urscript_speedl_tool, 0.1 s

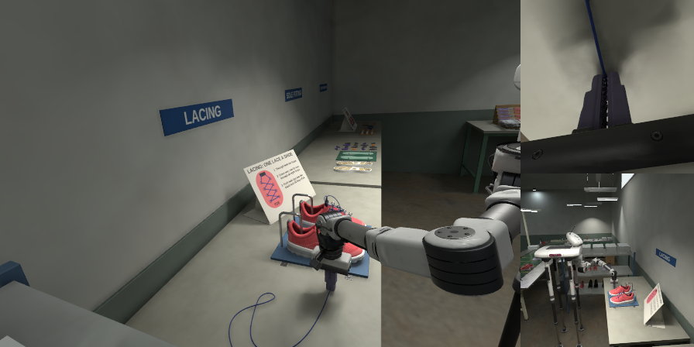R 171 617 675, 0 100 0, -85 0 52, 4. Base. Camera 639, -3 32 95, 100 9 0

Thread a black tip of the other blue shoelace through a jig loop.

speedl(in_tool([-0.094, -0.094, -0.093, -0.01, 0.00, -0.17]), a=5)
rq_move(254)
set_base([0.000, 0.000, 0.00])
